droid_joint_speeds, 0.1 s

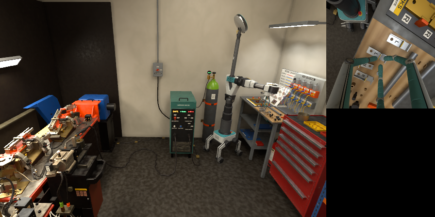R joints 90 92 -95 127 -94 85 -116, 318 -360 918, 0 0 -100, 88 -47 0, 23, tips 0 -18 199, 15 9 199, -16 9 199. Torso joints 362. Base. Camera -2081 -1893 1830, 43 83 -36, 89 -46 0

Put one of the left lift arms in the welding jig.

[-0.23, -0.05, -0.15, -0.06, -0.23, -0.31, 0.03, 0.86, 0.000, 0.000, 0.000, 0.000, 0.000, 0.000, 0.000, 0.000, 0.000, 0.000, 0.000, 0.000, 0.00]
